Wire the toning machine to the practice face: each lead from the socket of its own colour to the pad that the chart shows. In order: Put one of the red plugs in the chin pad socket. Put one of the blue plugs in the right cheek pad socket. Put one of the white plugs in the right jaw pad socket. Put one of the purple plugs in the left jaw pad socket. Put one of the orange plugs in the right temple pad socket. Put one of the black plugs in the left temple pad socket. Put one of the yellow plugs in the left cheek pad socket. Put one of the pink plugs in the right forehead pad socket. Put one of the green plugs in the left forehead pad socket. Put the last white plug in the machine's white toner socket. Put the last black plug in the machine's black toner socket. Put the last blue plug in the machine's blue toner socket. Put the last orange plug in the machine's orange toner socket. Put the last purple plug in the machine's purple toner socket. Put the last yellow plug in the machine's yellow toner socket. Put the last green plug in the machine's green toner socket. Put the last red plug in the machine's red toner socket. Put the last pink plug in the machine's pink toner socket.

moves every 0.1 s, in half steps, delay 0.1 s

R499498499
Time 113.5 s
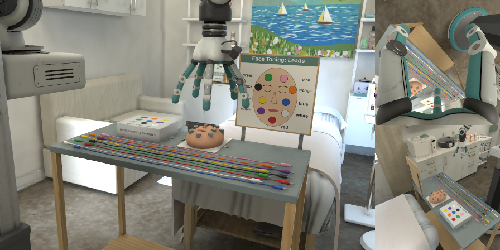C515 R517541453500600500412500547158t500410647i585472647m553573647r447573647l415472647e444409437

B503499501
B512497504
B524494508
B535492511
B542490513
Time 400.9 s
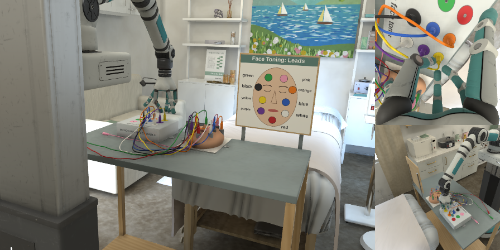C515 R472577616500600501574499567021t500482647i605466636m511515647r489515647l388464630e451456537

R427462458500486500500
R404486447500482500500
R393496441499480501500
R390502438499480501500
R393508438500480500500
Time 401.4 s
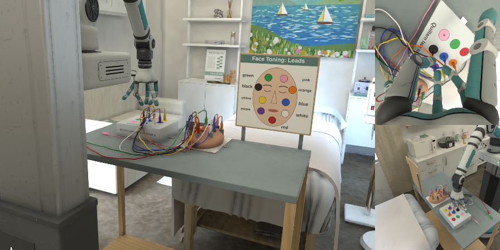C515 R445575602500600500562499579021t500482647i605466636m511515647r489515647l388464630e439440531

R393516438500480500500
R393522438499482501500
R396530441499484501500
R397540443499486501500
R398548444500486500500
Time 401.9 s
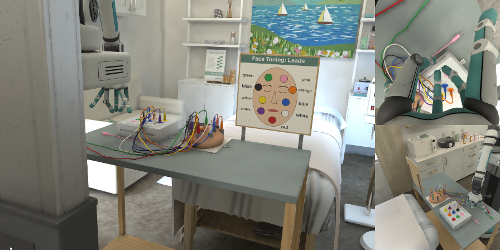C515 R416584586501600500549500587021t500482647i605466636m511515647r489515647l388464630e423436528

R403552445501488501500
R408558448500490503500
R417558451499492501500
R437546462500494500500
R460528475501496501500
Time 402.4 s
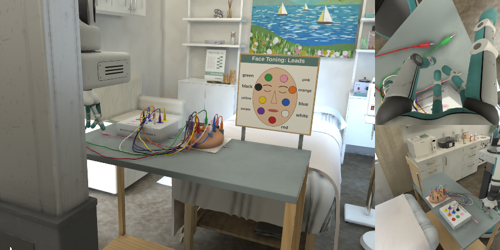C515 R394598574501600500541500591021t500482647i605466636m511515647r489515647l388464630e408444530

R481512488
hold
hold
hold
hold
R487508504
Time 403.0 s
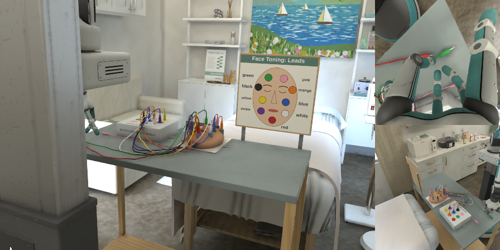C515 R393599574500600500541500591021t500482647i605466636m511515647r489515647l388464630e406445531

R475522509500498500500
R475536509
R483540506
R493532502
R499520499
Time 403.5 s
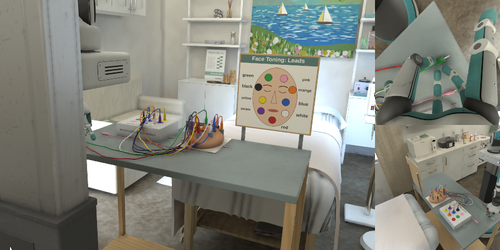C515 R388607576500600500540500592021t500482647i605466636m511515647r489515647l388464630e402453534

R500508497
Rt500499500
Rt500503500i508498493m498497500r502497500
Rt500505500m497496500r503496500
Rm497496500r503496500
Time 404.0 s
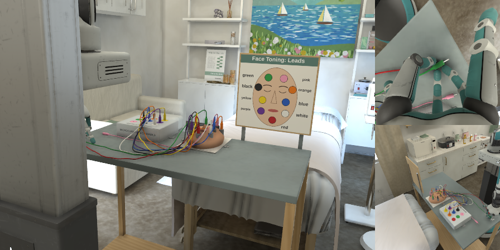C515 R387609576500600500540500592018t500483646i608465634m510514647r490514647l388464630e402454534

Rt500505500m497496500r503496500
Rt500499500m497496500r503496500
Rt500501499i502499498m499499499r501499499
Rt500505497i500499500m498497497r503497497l501500501
Rt500509496i496501503m497496497r503497497l505501504
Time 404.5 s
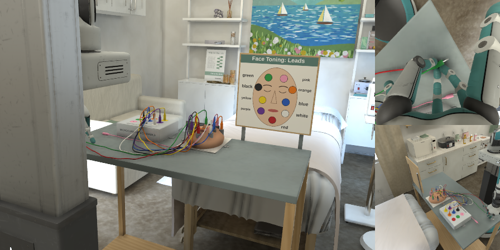C515 R387609576500600501540500592010t500486646i611464631m507510647r492510646l388464630e402454534

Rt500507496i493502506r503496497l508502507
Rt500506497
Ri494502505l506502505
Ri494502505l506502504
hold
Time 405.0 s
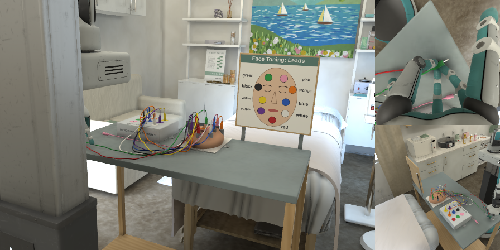C515 R387609576500600500540500592009t500487646i603466638m507510646r493510646l398466638e402454534

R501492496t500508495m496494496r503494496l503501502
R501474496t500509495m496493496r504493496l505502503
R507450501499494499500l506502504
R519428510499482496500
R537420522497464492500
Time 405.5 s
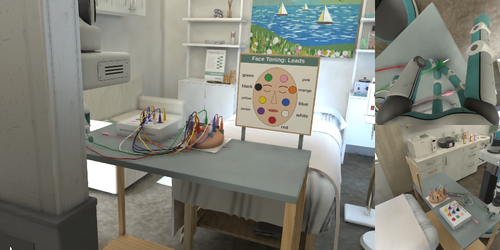C515 R388602577501600500537500593005t500490644i599468641m507508645r493508645l404469642e404447531

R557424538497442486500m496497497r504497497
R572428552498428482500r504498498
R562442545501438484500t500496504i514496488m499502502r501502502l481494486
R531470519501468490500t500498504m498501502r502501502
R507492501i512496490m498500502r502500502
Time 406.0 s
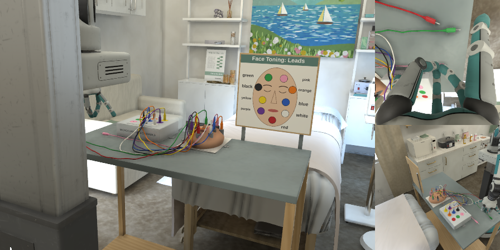C515 R403584588513599502486499599003t500491646i606466636m507507646r493507646l393465634e410439528

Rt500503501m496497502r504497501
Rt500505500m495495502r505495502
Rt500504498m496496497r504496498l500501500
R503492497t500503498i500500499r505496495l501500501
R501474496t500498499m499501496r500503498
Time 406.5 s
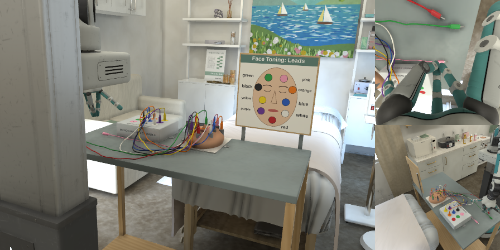C515 R403584587514599502486500599000t500494646i612464630m506505649r494505649l388464630e410439528

R498458493500506503500t500491500i501500499m503508499r498507498l500500499
R491454486500518506500t500487501m505509499r496509498l499500499
R487462479500526508500m504508499
R487480479499526510500
R488504478499528510500m501502500
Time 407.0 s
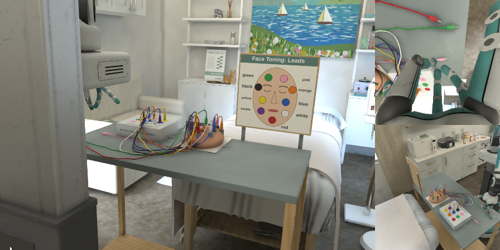C515 R400575584508600501502499600020t500482647i613463629m511515646r490514646l387463629e412432523

R480534469500538511500
R472562460502546510500
R471588458502540507500
R475594465502530507500
R485574475501520504500
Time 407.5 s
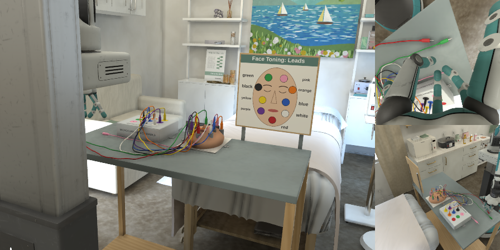C515 R393593575501600500536500593022t500481647i613463629m511515647r489515646l387463629e407441528

R494544486501510501500
R497518492
R500504494
hold
hold
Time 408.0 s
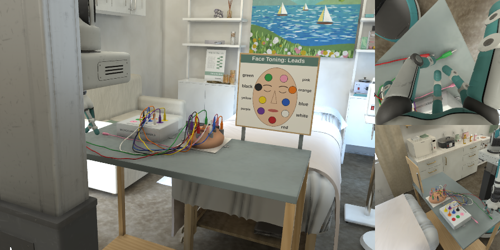C515 R392599573500600500540500592022t500481647i613463629m511515647r489515646l387463629e406445531

R490508507500506500500
R481522517500512500500
R479536516500512500500
R486542512500508500500
R493534504501504501500
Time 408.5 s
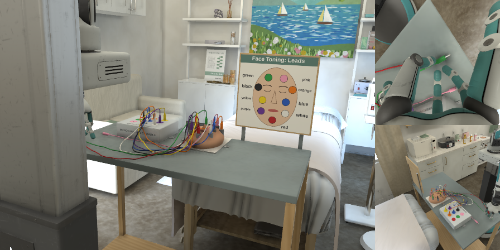C515 R388606577500600499547500588022t500481647i613463629m511515647r489515646l387463629e403452534

R499520499
hold
R501502499t500502500m499499500r501499500
Rt500505500m497496500r502496500
hold
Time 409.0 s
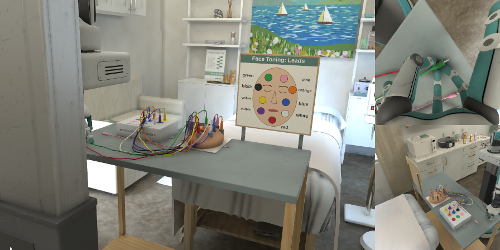C515 R388609578500600500548500588016t500485647i613463629m509513647r490513646l387463629e403455535

Rt500505500m497496500r503496500
Rt500505500m497496500r503496500
Rt500499500m497496500r502498500
Rt500503498i499500501m499497498r502498498l501500501
Rt500506495i494502505m497496496r503496496l505502505
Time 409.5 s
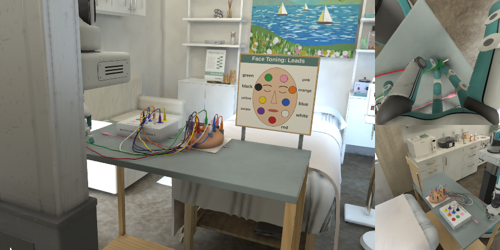C515 R388609578500600500548500588010t500486647i613464629m507511647r492511646l387463629e403454535

Rt500508496l506502505
Ri494502505r502496498l506502505
Ri494502505m498496498l506502505
Ri494502505m498495498l506502505
Ri494502504l506502505
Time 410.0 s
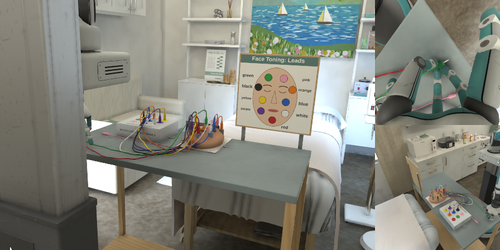C515 R388609578500600500548500588010t500488646i603467637m507511646r493511646l397467637e403455535

Ri494502504l506502504
Ri493502504m497494497r502495497
R503494497t500507496i493502504
R503482497i493502504l504501502
R506456500500496497500i493502503l505501503
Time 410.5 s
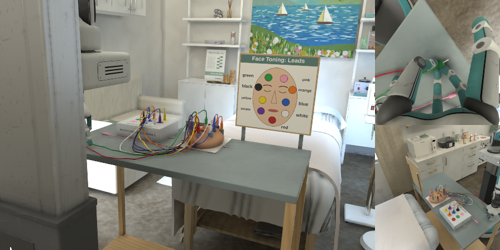C515 R388607578500600500548500588009t500488646i593470643m507511646r492511646l403469642e403453534

R511432503499488496500
R531422519498466493500r502494497l504501502
R554422536496440487500
R570424548495422482500
R576424554498414479500l502501501
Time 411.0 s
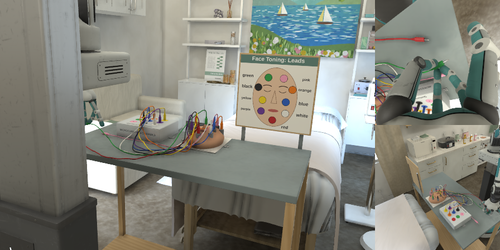C515 R401586587511599500500500600009t500488646i589471645m507510646r492510646l408470644e409441529

R577426552502412480500
R576432548505414480500
R562458540505430483500
R546490530505450489500
R529536516504472493500
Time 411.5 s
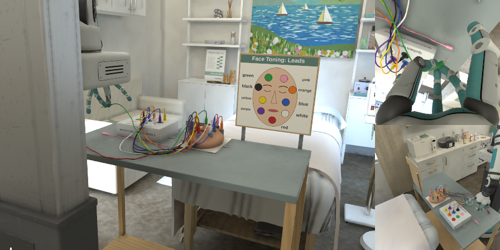C515 R417576598520597514443500582009t500488646i589471645m507510646r492510646l410471645e416435526

R516570507503488497500
R506570503
R504552501
R503526497
Rm498493497r502495498l501500500
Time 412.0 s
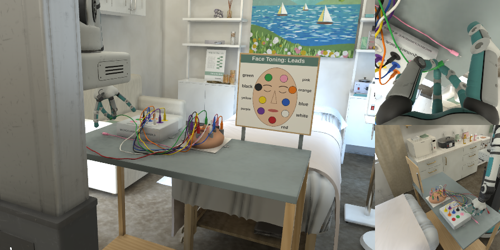C515 R419591599520597516439500579009t500488646i589471645m507510646r492510646l410471645e416445533

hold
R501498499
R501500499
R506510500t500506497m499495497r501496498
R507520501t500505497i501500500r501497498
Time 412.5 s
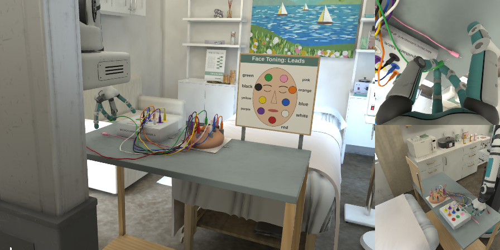C515 R420592600520597516439500579009t500488646i589471645m507510646r492510646l411471645e416446534

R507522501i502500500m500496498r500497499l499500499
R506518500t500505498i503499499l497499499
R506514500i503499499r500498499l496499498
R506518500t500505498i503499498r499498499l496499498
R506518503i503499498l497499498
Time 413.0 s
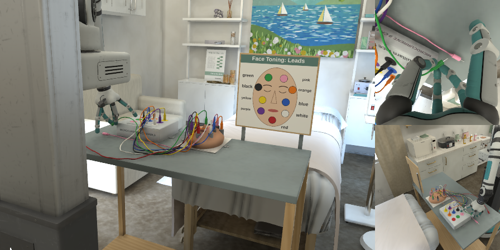C515 R421597600520597516439500579010t500487647i593470643m508510646r492510646l407470643e417450536

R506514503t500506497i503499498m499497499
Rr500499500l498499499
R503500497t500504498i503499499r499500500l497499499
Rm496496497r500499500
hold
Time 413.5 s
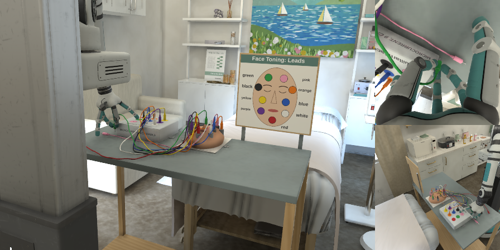C515 R421599601520597516439500579009t500488646i598468641m509510647r492510646l402468641e417452537

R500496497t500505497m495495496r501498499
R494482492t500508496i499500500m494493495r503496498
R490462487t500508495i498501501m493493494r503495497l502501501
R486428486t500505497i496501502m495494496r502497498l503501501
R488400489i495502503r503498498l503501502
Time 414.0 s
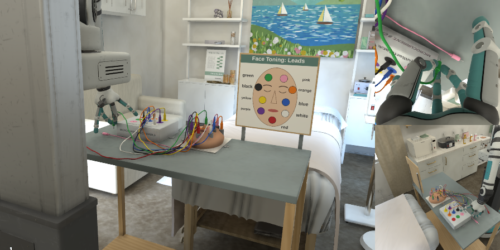C515 R419591599520597516439500579008t500489646i596469642m508510646r492509646l404469642e416445533

R497394494500504500500t500506496l504501502
R508406500499512501500t500507496i496501502m495493496r504497498l504502502
R527438515494536506500t500508496m494492495r505497498l503501501
R546470530493558510500l503501501
R562492540495576514500i498500500r505496497
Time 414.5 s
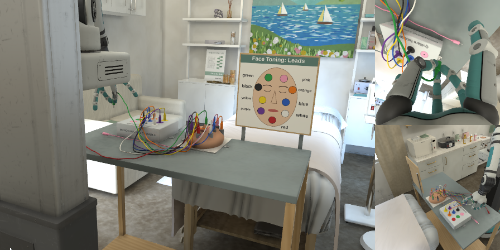C515 R424571602520598509460500592008t500489646i590471645m508510646r492509646l409471644e420435527

R569498541498586517500
R570498542500588517500
R569496541503588517500
R566500538505584515500
R560508533506574514500
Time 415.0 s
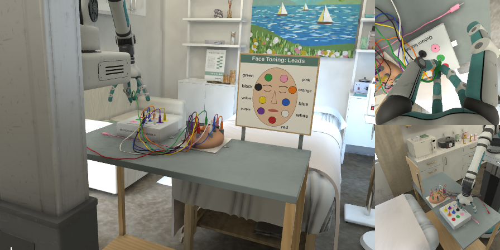C515 R441571613505600498540500592008t500489646i589471645m508510646r492509646l411471645e433445534

R543532522507552510500
R523552511504530504500m493492494r506497497
R509554503501512501500
R503544500
R501524496t500509495m494493495r505494496
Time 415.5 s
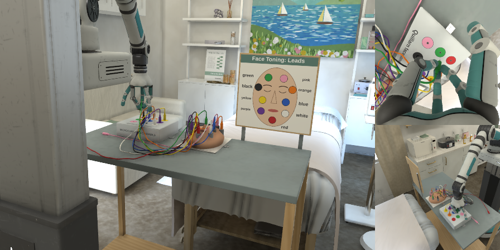C515 R447583617500600499563500577008t500489646i589471645m508510646r493509646l411471645e438456539

hold
hold
hold
R501498499
R501500499
R499508499t500507496m495494496r504496497
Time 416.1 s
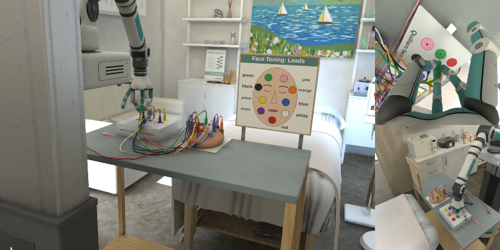C515 R447584617500600500563500578008t500489646i589471645m508510646r492509646l411471645e438456539

R496516499t500506497m496495497
R496520499r504497497
R499516499t500505497
R500512497i501500500r503497498
R500508497l499500500
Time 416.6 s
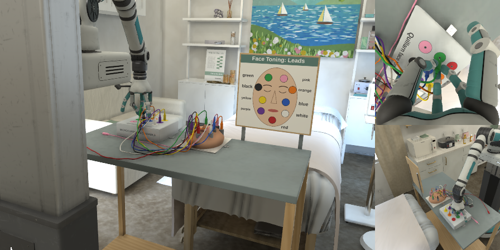C515 R447589618500600500563500578008t500489646i589471645m508511647r492509646l411471645e438460540

R497502500i502500500
R496500501t500505498l499499499
R494500503i502500499m497495497l499499499
R494502503
hold
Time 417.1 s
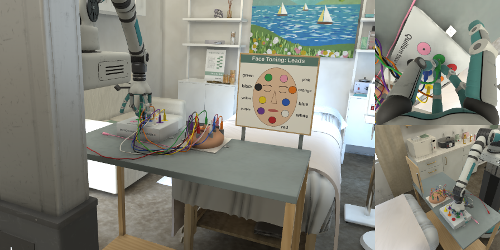C515 R446590618500600500563500578008t500489646i591471644m508511647r492509646l409471644e437461541

Rl499499500
hold
hold
R499500496
Rt500512493i504498498m493490493r507492494l497499498
R499498496t500521485m487483487r513484488
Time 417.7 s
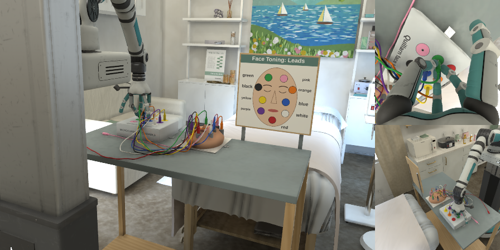C515 R445590619500600500563500578008t500490646i593470643m508511647r492509646l406470643e437461541

Rt500528477i501499499m483477480r517479481l500499500
Rt500528477i497501501l503500502
R501506496i496502502m483477480l505501502
R501514496t500527478i497501502
R500522494i497501502l503501501
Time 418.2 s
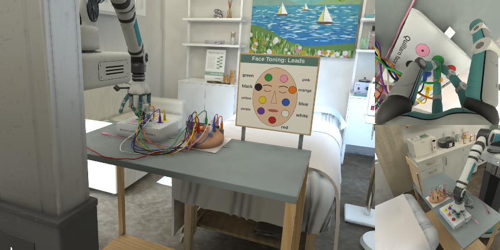C515 R445591619500600500563500578006t500491645i591470644m507510646r493508645l409471644e437462541

R500526494
R500530492
R500534492
R500530492
hold
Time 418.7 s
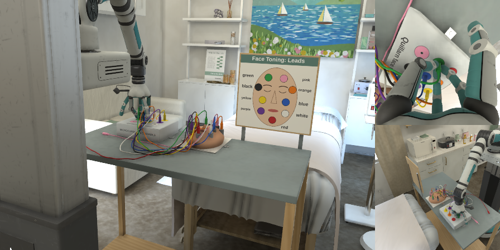C515 R445593618501600501563499578005t500491645i590471645m507510646r493508645l409472644e437463542

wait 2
R501520493
R500512494
R500506497
R501498499t500526479m484478481l501499501
Rt500519486i506498497m488484487r512486488l495497498
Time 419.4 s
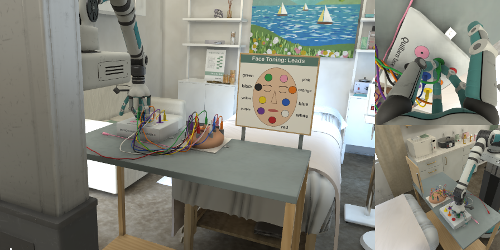C515 R445593618500600500563500578005t500491645i590471645m507510646r493508645l409472644e437463542

R501498499t500503496i513496492m497495496r503498497l487495492
Rt500492501i517494489m503504500r497507501l487495492
Rt500491502i516495489m504506501r496508502l487495490
Rt500491502i511496491m504506501r496508502l486495488
Rt500496501i506498494m502503501r498504501l487495487
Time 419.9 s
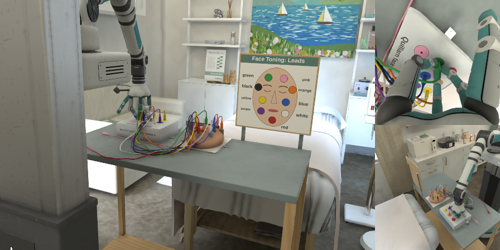C515 R445593619500600500563500578018t500483646i608465633m510514646r490514646l394466635e437463542

Rr500501500l489496489
R501498496t500501500l493497492
Rl496498495
Rl498498498
Rl497498497
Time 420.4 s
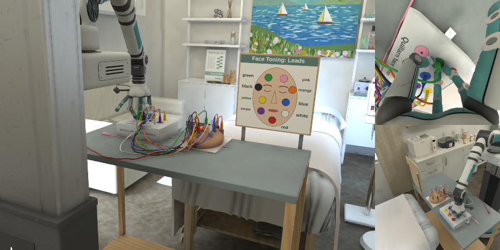C515 R445593619500600500563500578023t500481646i612463629m511516647r489516646l385463627e437463542

R500494497l498499498
R500476497l500500501
R501452496l501500501
R496426487500502500500l501500501
R485412478500504500500l501500502
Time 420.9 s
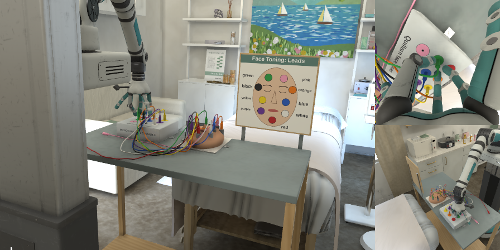C515 R445586618500600500563500578023t500481646i612463629m511516647r489516646l385462626e437455539

R459434447500508500500l501501502
R439472416500510500500
R424498400500512500500l502501502
R422512394499514501500
R420524393499514501500
